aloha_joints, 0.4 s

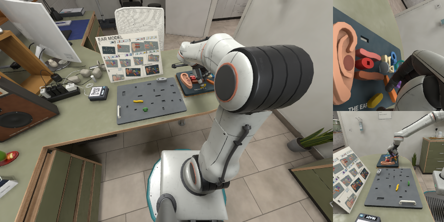R joints -7 10 108 -71 64 37, 608 -99 81, -22 -43 -88, 89 -46 0, 21, tips 21 37 176, 22 97 178, 8 61 105, -14 57 94, -30 56 84. Torso joints 297. Camera 13 156 602, 56 0 -83, 0 -100 0
[-0.115, 0.171, 1.889, -1.239, 1.112, 0.644, 0.16, 0.021, 0.037, 0.176, 0.022, 0.097, 0.178, 0.008, 0.061, 0.105, -0.014, 0.057, 0.094, -0.030, 0.056, 0.084, 0.297]

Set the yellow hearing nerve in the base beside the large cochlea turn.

[0.006, 0.015, 2.047, -0.971, 0.685, 0.463, 0.17, 0.021, 0.036, 0.177, 0.021, 0.097, 0.178, 0.008, 0.061, 0.106, -0.015, 0.057, 0.094, -0.030, 0.055, 0.085, 0.297]
